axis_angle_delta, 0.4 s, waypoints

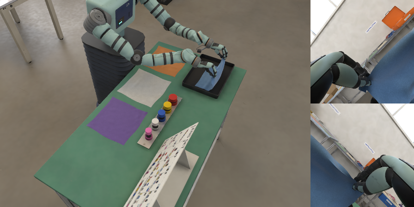R 747 -37 117, 61 1 -79, 79 1 61, 0, tips 13 30 105, 18 42 106, 3 41 106. L 743 156 111, 62 1 -79, -79 -2 -62, 0, tips 12 -32 106, 19 -42 105, 3 -40 107. Base. Camera 982 -1134 1103, -33 56 -76, 87 50 0

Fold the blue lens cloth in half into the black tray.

right position: 0.4 0.0 0.5; gripper: 0.0; thumb: 0.1 1.3 -0.4; index: -0.1 -0.8 -0.3; middle: 0.1 -0.4 -0.2
left position: 0.7 -0.1 1.3; gripper: 0.0; thumb: 0.1 -1.4 -0.5; index: -0.2 0.8 -0.3; middle: 0.1 0.6 -0.3
base: 0.0 0.0 0.0
